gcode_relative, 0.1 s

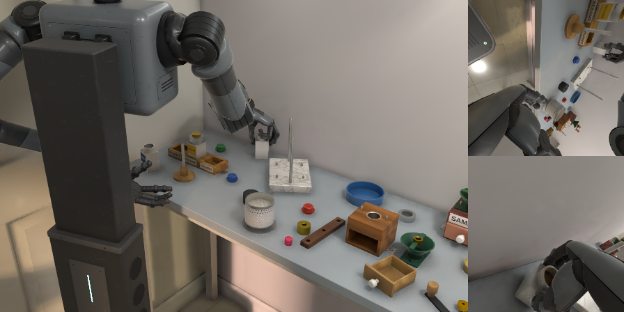R 606 -222 67, 0 0 -100, 27 -96 0, 45, tips 17 15 124, 26 76 125, 6 77 125, -13 40 66. L 100 -67 143, 20 -91 35, -35 27 90, 96, tips 17 13 122, 29 -106 123, 6 -107 125, -18 -107 121. Base. Camera -967 -680 818, 84 30 -45, 34 -94 0

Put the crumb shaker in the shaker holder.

T1 G91 G1 X0.0 Y0.1 Z0.9 A0.0 B0.0 C0.3 S28.4
T1 M100 (thumb) 0.3 3.9 -1.1
T1 M100 (index) 0.0 -2.1 -0.7
T1 M100 (middle) 0.0 -1.9 -1.0
